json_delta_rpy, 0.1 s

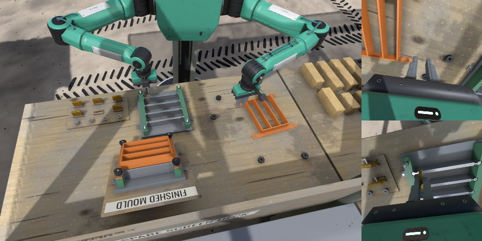R 478 -205 107, 0 0 -100, -19 98 0, 7. L 556 244 115, 0 0 -100, 29 -96 0, 19. Base. Camera 1188 -58 953, -54 2 -84, 1 100 1

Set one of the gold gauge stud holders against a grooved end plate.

{"right": {"position": {"x": 2.3, "y": -0.4, "z": -0.3}, "rotation": {"roll": -0.1, "pitch": 0.6, "yaw": 0.0}, "grip": 0.00}}
